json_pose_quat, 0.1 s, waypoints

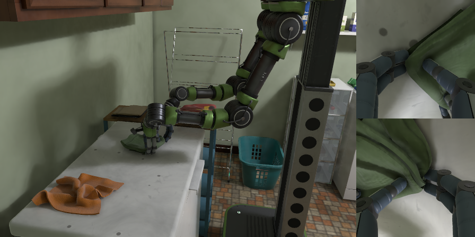R 572 183 872, 10 16 -98, -56 -81 -19, 24, tips 0 -22 146, 12 19 147, -12 19 147. L 605 307 873, 11 -15 -98, 57 -80 18, 21, tips 0 19 146, 12 -18 147, -12 -20 147. Base. Camera 233 1485 1496, 18 -92 -36, -98 -20 2
{"right": {"position": [0.572, 0.183, 0.872], "rotation": [0.093, -0.951, 0.295, -0.024], "gripper": 0.024, "thumb": [0.000, -0.022, 0.146], "index": [0.012, 0.019, 0.147], "middle": [-0.012, 0.019, 0.147]}, "left": {"position": [0.605, 0.307, 0.873], "rotation": [0.088, 0.948, 0.303, 0.029], "gripper": 0.021, "thumb": [0.000, 0.019, 0.146], "index": [0.012, -0.018, 0.147], "middle": [-0.012, -0.020, 0.147]}, "base": [0.000, 0.000, 0.000]}

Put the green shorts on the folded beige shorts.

{"right": {"position": [0.572, 0.184, 0.870], "rotation": [0.092, -0.951, 0.295, -0.024], "gripper": 0.017, "thumb": [0.000, -0.018, 0.146], "index": [0.012, 0.015, 0.147], "middle": [-0.012, 0.015, 0.147]}, "left": {"position": [0.606, 0.306, 0.872], "gripper": 0.013, "thumb": [0.000, 0.014, 0.146], "index": [0.012, -0.014, 0.147], "middle": [-0.012, -0.016, 0.147]}}
